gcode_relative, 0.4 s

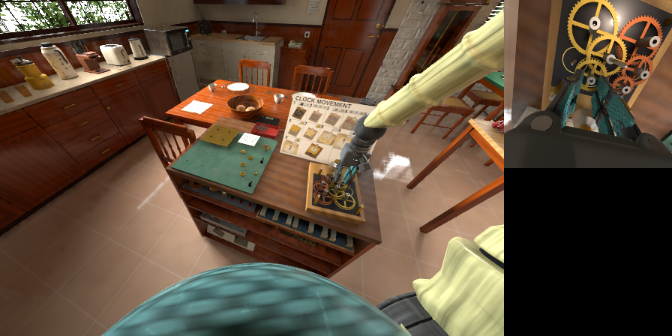R 549 -435 83, -1 1 -100, 39 92 0, 25. Base. Camera 131 -10 606, 70 -8 -71, -11 -99 0

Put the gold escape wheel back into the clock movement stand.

G91 G1 X0.2 Y0.4 Z7.0 A0.0 B0.0 C0.0 S26.3
